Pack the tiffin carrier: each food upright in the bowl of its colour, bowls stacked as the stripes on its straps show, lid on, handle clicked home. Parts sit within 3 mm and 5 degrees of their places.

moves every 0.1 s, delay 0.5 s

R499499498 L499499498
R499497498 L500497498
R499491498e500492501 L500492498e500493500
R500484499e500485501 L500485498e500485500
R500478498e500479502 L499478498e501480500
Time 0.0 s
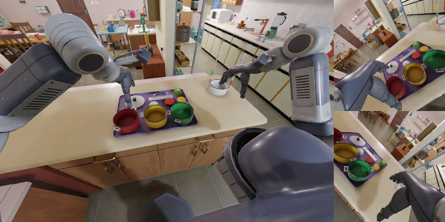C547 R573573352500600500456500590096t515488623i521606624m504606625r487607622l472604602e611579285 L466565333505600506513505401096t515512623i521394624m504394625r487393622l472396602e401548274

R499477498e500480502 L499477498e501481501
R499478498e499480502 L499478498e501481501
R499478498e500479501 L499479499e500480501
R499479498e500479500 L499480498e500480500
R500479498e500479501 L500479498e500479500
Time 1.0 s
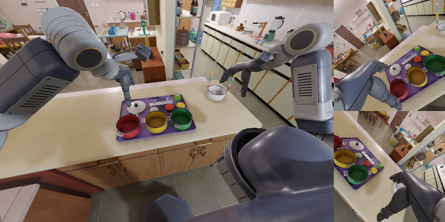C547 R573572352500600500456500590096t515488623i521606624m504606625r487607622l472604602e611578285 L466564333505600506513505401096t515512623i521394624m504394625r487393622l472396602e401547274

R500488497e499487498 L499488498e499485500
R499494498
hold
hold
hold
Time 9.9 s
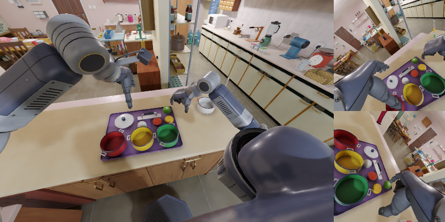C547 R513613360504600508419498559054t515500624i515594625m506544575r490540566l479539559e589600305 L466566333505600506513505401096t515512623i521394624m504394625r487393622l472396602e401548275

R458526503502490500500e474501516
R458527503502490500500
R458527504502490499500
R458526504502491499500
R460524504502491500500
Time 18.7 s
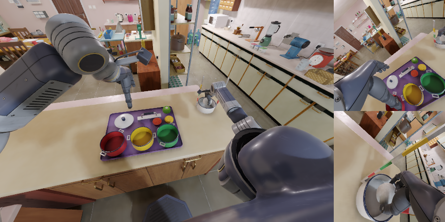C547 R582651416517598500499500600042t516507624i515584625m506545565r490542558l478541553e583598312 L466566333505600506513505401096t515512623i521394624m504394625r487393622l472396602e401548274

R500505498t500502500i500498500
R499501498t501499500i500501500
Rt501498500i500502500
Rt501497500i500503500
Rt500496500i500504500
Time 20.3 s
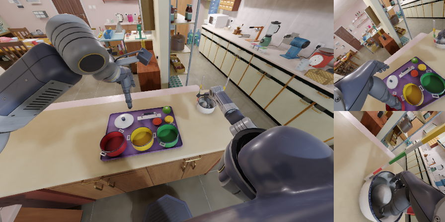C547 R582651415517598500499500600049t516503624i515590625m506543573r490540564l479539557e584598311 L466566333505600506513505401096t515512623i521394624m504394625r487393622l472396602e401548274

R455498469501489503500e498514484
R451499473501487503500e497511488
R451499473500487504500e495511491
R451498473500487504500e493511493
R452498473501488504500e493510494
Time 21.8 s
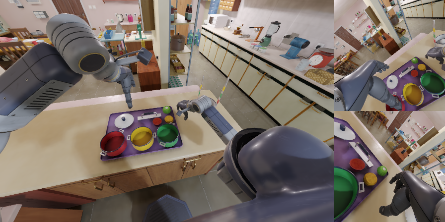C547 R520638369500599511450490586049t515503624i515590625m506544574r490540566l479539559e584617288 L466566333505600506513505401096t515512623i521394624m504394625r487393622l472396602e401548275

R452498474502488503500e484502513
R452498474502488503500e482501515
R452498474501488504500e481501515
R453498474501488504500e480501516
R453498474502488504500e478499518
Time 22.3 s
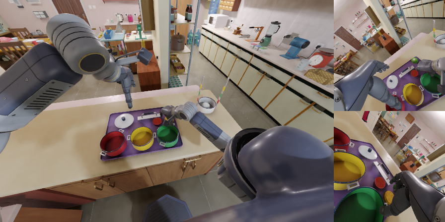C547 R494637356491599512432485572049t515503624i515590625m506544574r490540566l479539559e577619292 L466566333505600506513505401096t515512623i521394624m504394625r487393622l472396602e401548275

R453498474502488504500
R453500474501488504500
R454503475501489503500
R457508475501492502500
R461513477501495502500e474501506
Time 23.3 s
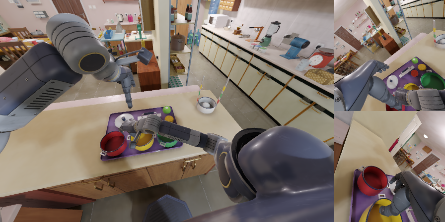C547 R442639329476597510411474538049t515503624i515590625m506544574r490540566l479539559e551619308 L466566333505600506513505401096t515512623i521394624m504394625r487393622l472396602e402548275

hold
hold
hold
R501500499
R502500500
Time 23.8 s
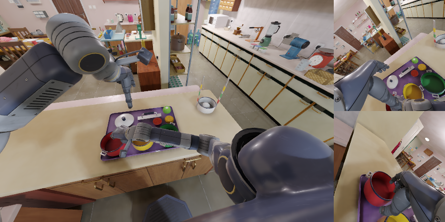C547 R435643325474596510411472536049t515503624i515590625m506544574r490540566l479539559e548620307 L467565333505600506513505401096t515512623i521394624m504394625r487393622l472396602e402548275

hold
hold
hold
Ri501501500m500500501
Rt500496500i502505500m499501511
Rt500491500i505510500m498514535
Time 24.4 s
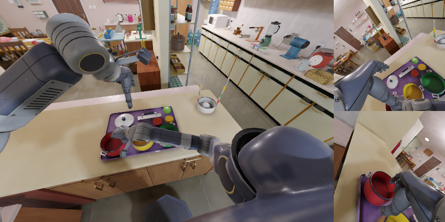C547 R435643325474596510411472536049t515503624i515590625m506544574r490540566l479539559e548620307 L466566333505600506513505401096t515512623i521394624m504394625r487393622l472396602e402548275

Rt500487499i506509500m499537547
Rt500489499i507510499m501557538
Ri504506499m502543518
Rm502528502
Rm500512499
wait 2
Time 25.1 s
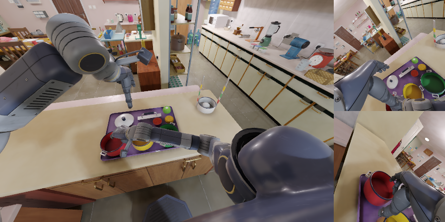C547 R435643325474596510411472536077t515492624i521601625m504566618r490540566l479539559e548620307 L466566333505600506513505401096t515512623i521394624m504394625r487393622l472396602e402548275

R500504499t500513501i500492501m500491499
R500508499t500517501i500488501m500488499
R500509498i500487501m500489500
R500509498t500512500i500489500m500488500
R500509499t500514500i500489500m500488500
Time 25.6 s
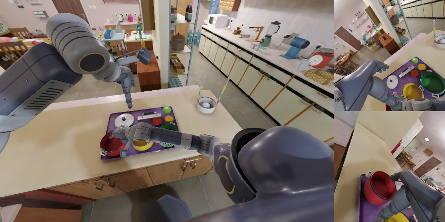C547 R435643325474596510411472536096t515488623i523606624m506606626r490540566l479539559e548620307 L466566333505600506513505401096t515512623i521394624m504394625r487393622l472396602e402548275

R501509499t500515500i500490500m500488500
R500509499t500513500i500489500m500488500
R500509499t500510500i500489500m500488500
R500510499t500508500i500488500m500488500
R500509499t500508500i500487500m500488500
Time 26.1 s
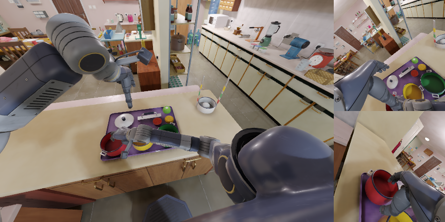C547 R435648325474596510411472536067t515507624i523589626m506590625r490540566l479539559e549622305 L466566333505600506513505401096t515512623i521394624m504394625r487393622l472396602e402548275

R501508499t500509500i500487500m500488500
R501507499t501502500i500496500m500498500
Rt501506499i500496499m500497499r500500499l500500499
R500501498t500501500i500495500m500496500r500500501l500501500
Rt500503500i500494500l500500501
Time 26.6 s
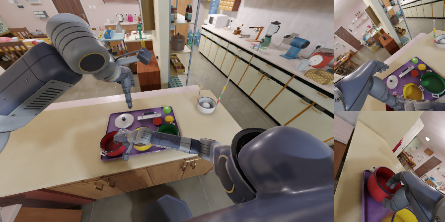C547 R435653325474596510411472536031t515525624i523571626m506571625r490540566l479539559e549623302 L466566333505600506513505401096t515512623i521394624m504394625r487393622l472396602e402548275

R500501499t500503500i500495500m500496500r500500501l500500501
Rt500504500i500494499m500495500
Rt500504500i500494500m500495500
Rt500504500i500495500m500495500
Rt500504500i500496500m500495500
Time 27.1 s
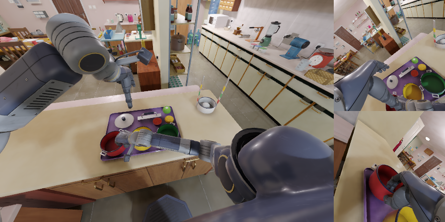C547 R435656325474596510411472536013t515532624i524560626m506561625r490540566l479539559e549624301 L466566333505600506513505401096t515512623i521394624m504394625r487393622l472396602e402548275

Rt500503499m500499499
Rt501510496i498494497m500496497r500501498l501500498
R501498499t502518492i497490495m500493495r500500497l501500497
R501489499t502521491i497490495m500491495r500500497e500495508
R502478499t502519493r500500497l501500497
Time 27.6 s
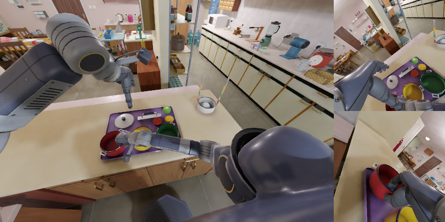C547 R435656325474596510411472536002t515536624i524553626m506555626r490540566l478539560e549624301 L466566333505600506513505401096t515512623i521394624m504394625r487393622l472396602e402548275

R506465501500501500500i498489496m499491496r500500497
R511456504500503500500r500500497l500500498
R521455510500506500500r500500497l500500498
R531460514500508501500e515494505
R538467517501510501500t503519492i497491496m498490494r500500497l500501498e520496500
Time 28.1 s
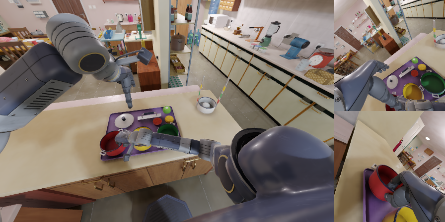C547 R435652325474596510411472536000t515539623i523552625m507554625r490540563l479539557e549622304 L466566333505600506513505401096t515512623i521394624m504394625r487393622l472396602e402548275

R541472519501511500500
R542475520500512500500
R542475521500512500500r499501499l500501498
R542475520501512500500
R542475520501512500500e519494499
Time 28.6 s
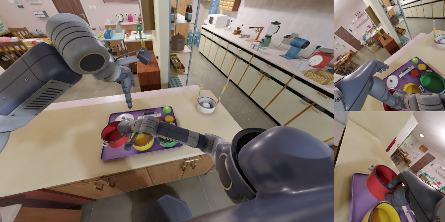C547 R448630332475596514416472546000t515538624i525551625m507554625r491540559l479539554e555619306 L467565333505600506513505401096t515512623i521394624m504394625r487393622l472396602e402548275

R542475521501512500500t504519493r500501499l500501499e519491501
R542474521501512500500e517491502
R542474520500511500500e516491502
R542474519500511500500i496490495r500502499e516490503
R541475520501512500500e516488504
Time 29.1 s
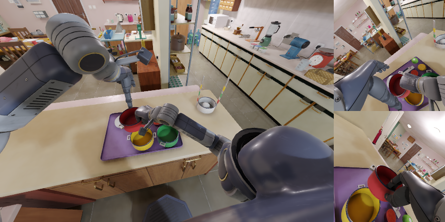C547 R471617343479596519428471564000t515539623i525551625m506554625r490541557l478541551e565618303 L466566333505600506513505401096t515512623i521394624m504394625r487393622l472396602e402548275

R541475520501512500500e516487505
R541474520501512500500e515486505
R541474519501512500500e514485505
R541474519501511500500e514485505
R541474520501511500500e514484505
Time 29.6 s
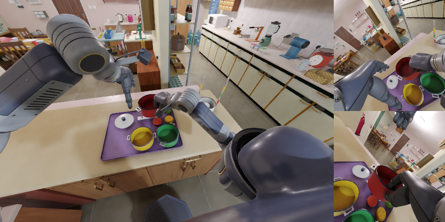C547 R494604355483596524444471577000t515539624i523552625m505554625r490543556l478542551e574613304 L466566333505600506513505401096t515512623i521394624m504394625r487393622l472396602e401548275

R541474520501512500500e514483505
R541474519501512500500e513482505
R541475519500512500500e512482505
R540476520501512500500e511482504
R542479520501512500500e511485502
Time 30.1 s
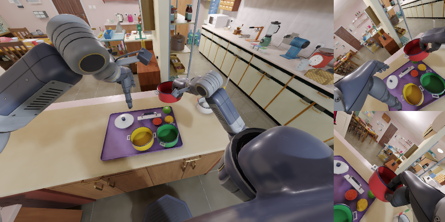C547 R517590367489595528462470588000t515539624i523553625m505554625r490543556l478542550e582605306 L466566333505600506513505401096t515512623i521394624m504394625r487393622l472396602e401548275

R544484521501512500500e510489499
R545491521501512500500e509494496
R546498522501512500500e508498494
R545504522501512500500e506501493
R545507521502511500500e504502493
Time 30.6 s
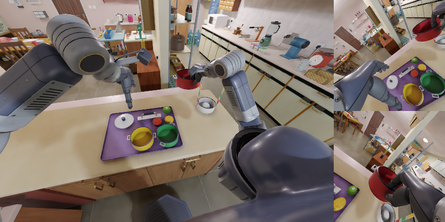C547 R541578379495595530483470594000t515539624i523553625m505554625r490543556l478542550e589596308 L466566333505600506513505401096t515512623i521394624m504394625r487393622l472396602e401548274

R542508520502511500500e503502494
R539507518501510500500
R529505514501508499500
R519502508501505499500
R508500503501502500500t503518493m500491496
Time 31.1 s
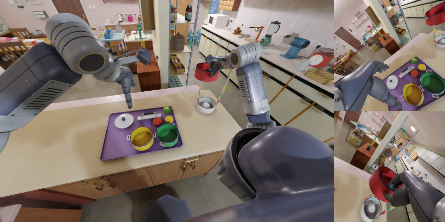C547 R566578391501595531504469595000t515539624i523553625m505554625r490543556l478542550e593594305 L466566333505600506513505401096t515512623i521394624m504394625r487393622l472396602e401548274

hold
hold
hold
hold
hold
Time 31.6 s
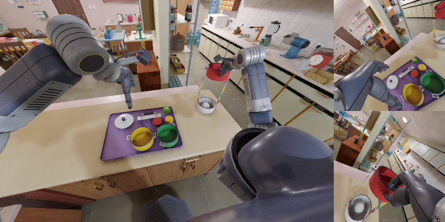C547 R580581399505595531515469594000t515539624i523553625m506554625r490543556l478542550e594594304 L466566333505600506513505401096t515512623i521394624m504394625r487393622l472396602e401548274

hold
hold
R499498497
hold
hold
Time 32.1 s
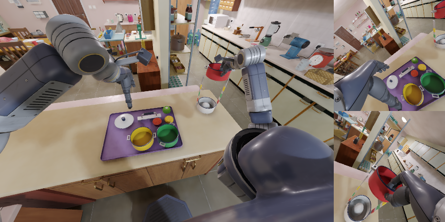C547 R580581399505595531515469594000t515539624i523553625m506554625r490543556l478542550e594594304 L466566333505600506513505401096t515512623i521394624m504394625r487393622l472396602e401548274

hold
R499498497504500499500
R498500496507500498500
R498507495507499498500
R499515496506499499500
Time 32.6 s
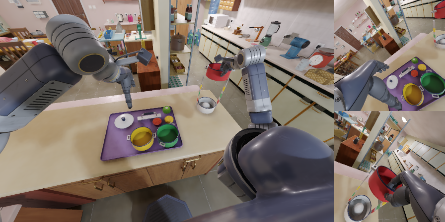C547 R580581399505595531515469594000t515539624i523553625m506554625r490543556l478542550e594594304 L466566333505600506513505401096t515512623i521394624m504394625r487393622l472396602e401548274

R499522497t502517493m499490495
R500525498e495517488
R499523498e496513490
R499518498
R499514498
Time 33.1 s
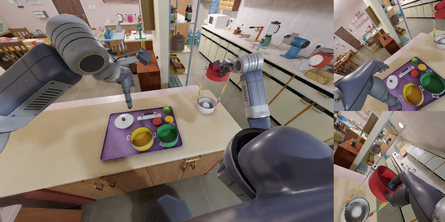C547 R580585398506592539514460591000t515539624i523553625m506554625r490543556l478542550e592601299 L466566333505600506513505401096t515512623i521394624m504394625r487393622l472396602e401548274

R500515498
R500521498
R499530497
R499536498
R499539498e487517484
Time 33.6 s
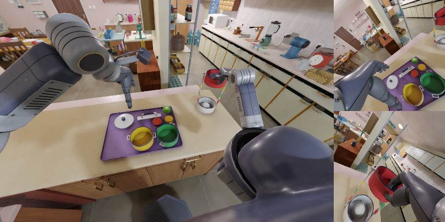C547 R580597398506592540514460591000t515539624i523553625m505553625r490543556l478542550e589608294 L466566333505600506513505401096t515512623i521394624m504394625r487393622l472396602e401548274

R499540497e487516483
R499540497e486515485
R499540498
R500539498
R499533498
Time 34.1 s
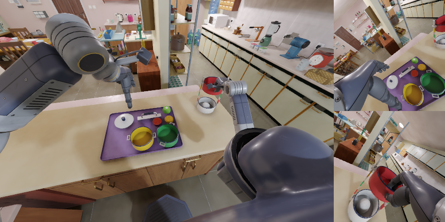C547 R580614398506592540514460591000t515539624i523553625m505554625r490543556l478542550e583617287 L466566333505600506513505401096t515512623i521394624m504394625r487393622l472396602e401548274

R499526498
R500518498
R500512498t502513495i499492497m500493496
R500505498t500505499i500497499m500497499
R499501498t500499500i500501500m500501500
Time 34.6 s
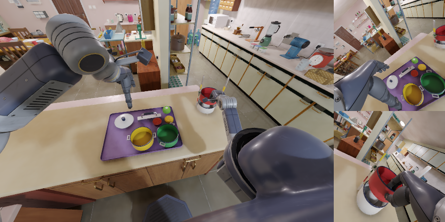C547 R580636398506592540514460591000t515539624i523553625m505553625r490543556l478542550e576625280 L466566333505600506513505401096t515512623i521394624m504394625r487393622l472396602e401548274

Rt500498500i500502500m500502500
Rt500497500i500503500m500503500
Rt500496500i500504500m500504500
Rt500491500i500510500m500509500r500498504l500499504
Rt500494501l500499503
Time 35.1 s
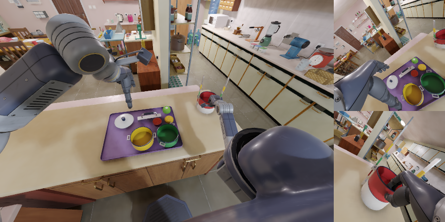C547 R580642398507591540514460590001t515538624i523554626m506554626r490543556l478542550e574626278 L466566333505600506513505401096t515512623i521394624m504394625r487393622l472396602e401548274

Rr500498507l501498506
Rl500499503
R499490498r500500504
R499480498m501500500r500500502l500500502
R490476496500495498500i501500500r500500502e510494504
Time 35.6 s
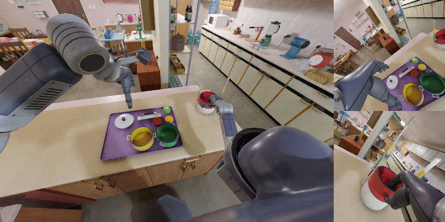C547 R580642398507591540514459590018t515530624i523563625m506563626r490541559l478541553e573626278 L466566333505600506513505401096t515512623i521394624m504394625r487393622l472396602e401548275

R478478493500490495500r500500502e511494502
R470487490500486494500l501500502
R465497489500484493500
R463502489500483493500
R463504489499482493500
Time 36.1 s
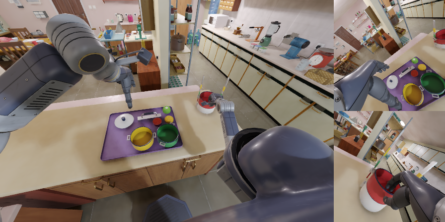C547 R578636398506591540511459591021t515529625i523565626m506565626r490541564l478540558e576625279 L466566333505600506513505401096t515512623i521394624m504394625r487393622l472396602e401548275

R463504489499482493500
R463503489500483493500
R463504489500483493500e506496502
R463504488499483493500
R463503488499483494500
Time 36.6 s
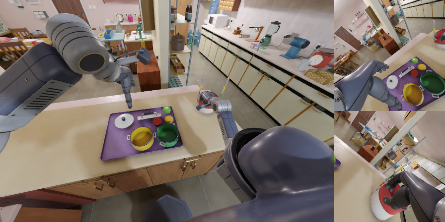C547 R560634393506591541478461589021t515529625i524565626m507565626r490541566l479540559e577625277 L466566333505600506513505401096t515512623i521394624m504394625r487393622l472396602e401548275

R462504489500483494500
R463504489500482493500
R463503489499482493500
R463503489499483493500e507489519
R463504489500483493500e506489520
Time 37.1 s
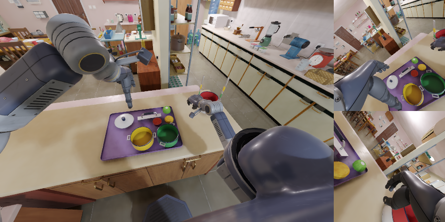C547 R540637388505591542446467577021t515529625i524565626m507565626r490541566l479540559e579623278 L466566333505600506513505401096t515512623i521394624m504394625r487393622l472396602e401548275

R464504489500483493500e503489522
R463504489500483493500e500489524
R463503489500483493500
R463503488499483493500
R463504488499483493500
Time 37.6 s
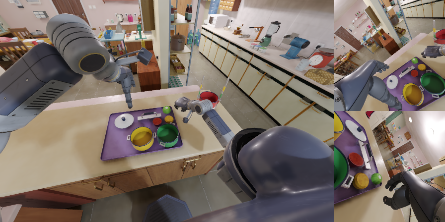C547 R519639383503590543420477555021t515529625i524565626m507565626r490541566l479540559e582619286 L466566333505600506513505401096t515512623i521394624m504394625r487393622l472396602e401548275

R463504489500483494500
R464503489500483494500
R466503489500484494500
R473502491500487495500e487487523
R482501494500491497500e490489517
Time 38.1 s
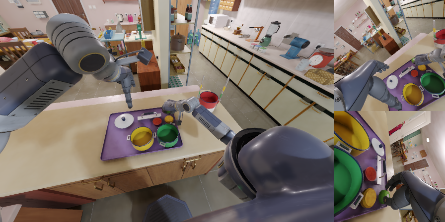C547 R499642377502591542404489526021t515529625i524565626m507565626r490541566l479540559e580612300 L466566333505600506513505401096t515512623i521394624m504394625r487393622l472396602e401548275

R491500496500496498500
hold
hold
R500499499
hold
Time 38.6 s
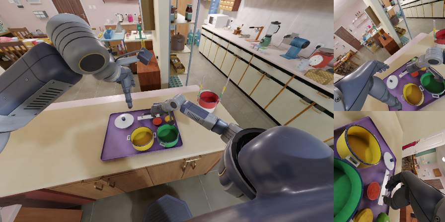C547 R484644373500591542400499501021t515529625i524565626m507565626r490541566l479540559e574606312 L467566333505600506513505401096t515512623i521394624m504394625r487393622l472396602e402548274

Rt500497500i499504501m499498498
Rt500486502i498516503m499487489
Rt500472501i497530501m499479471
Rt501465498i495534497m500483462
Rt500472496i494524495m501493467
Ri494512497m501498480
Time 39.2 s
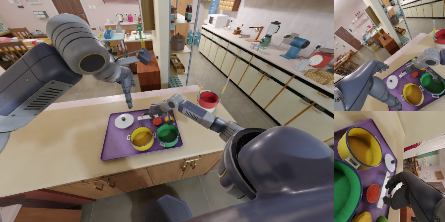C547 R483644373500591542400500500021t515529625i524566626m506564625r490541566l479540559e573606313 L466566333505600506513505401096t515512623i521394624m504394625r487393622l472396602e401548275

Rm500498491
Rm500499494
Rm500501496
Rt501499500
R500501499t501511502i500490502
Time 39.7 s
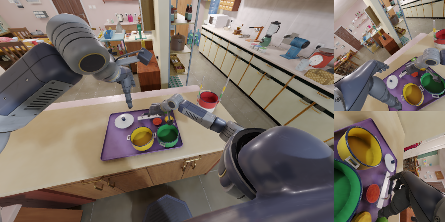C547 R483644373500591542400500500069t515490623i517604624m506544581r490541566l479540559e573606313 L466566333505600506513505401096t515512623i521394624m504394625r487393622l472396602e401548275

R500508499
R500517498i500491501
R500526498i500497500
R500529499t500504501i500496501m500500499r500500499l500500499
R500526499t499500500i499500500m500500501r500499500l500499500
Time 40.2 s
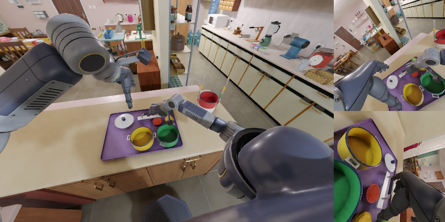C547 R483644373500591542400500500069t515490623i515603624m506544574r490541566l479540559e573606313 L466566333505600506513505401096t515512623i521394624m504394625r487393622l472396602e401548274

R500520499t500504500i500496500m500500499r500500499l500500499
R499515498t500501499i500498499m500500501r500500501l500500501
R500511498t500502499i500497499
R500505498t500503500i500496500
Rt500505500i500494500
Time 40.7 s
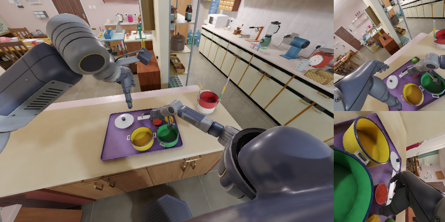C547 R483657373500591542400500500053t515501625i515593626m506544574r490540565l479539559e572611309 L466566333505600506513505401096t515512623i521394624m504394625r487393622l472396602e401548274

Rt500505500i500494500
Rt500504500i500495500
Rt500504500i500495500
Rt500504500i500495500
Rt500499500i500499500
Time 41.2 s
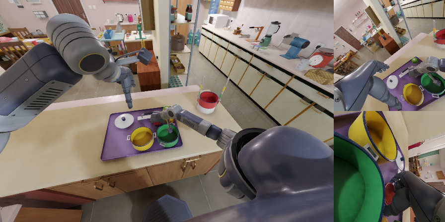C547 R483662373500591542400500500046t515505624i515587625m506544575r490540566l479539560e571613308 L466566333505600506513505401096t515512623i521394624m504394625r487393622l472396602e401548275

Rt500504500i501496500m500500499r500500499l500500499
Rt500506500i501494500m500500497r500500497l500500497
Rt500507500i501493500l501500497
R500496499t500507500m500500497r500500497
R500487499t500507500m500500497r500500497l501501498
R500474499m500500497l500500498e504489509
R501460499m500500497r500500497l500500498e507484513
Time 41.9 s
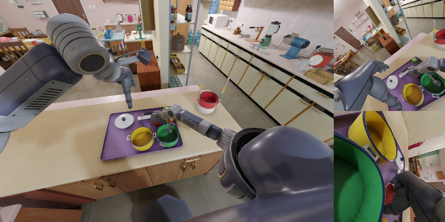C547 R483662373500591542400500500039t515508624i515582625m506544574r490540566l479539559e571612308 L466566333505600506513505401096t515512623i521394624m504394625r487393622l472396602e401548274

R504451499500501500500t501507500m500500497l500500498e508482513
R510448501500503500500e509482511
R518451503500505500500m500501498r499501498l500501499e512482508
R530459506500508500500e517485501
R540469509500510500500e520489494
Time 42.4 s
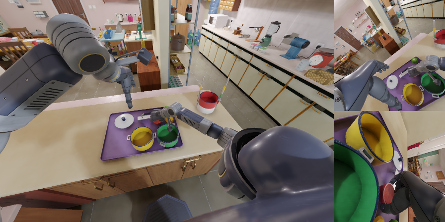C547 R483655373500591542400500500038t515509625i516581626m506544569r490540561l479540555e573609310 L466566333505600506513505401096t515512623i521394624m504394625r487393622l472396602e401548274

R547481511500512500500e521495488
R550491512500514500500e520499484
R552496513500514500500
R552498513500514500500
R551499512500514500500
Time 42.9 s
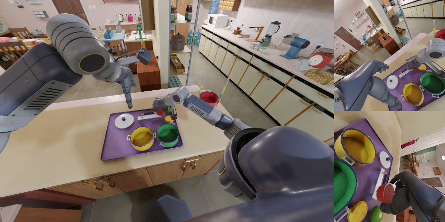C547 R494630376504590542400500510038t516510625i516581626m506545566r490541559l478541553e582601312 L467566333505600506513505401096t515512623i521394624m504394625r487393622l472396602e402548274

R550499512500514499500e513498485
R551499513500514499500e512496488
R551498513500513500500e510497489
R552498512500513500500e508497490
R551498512500514499500e507496492
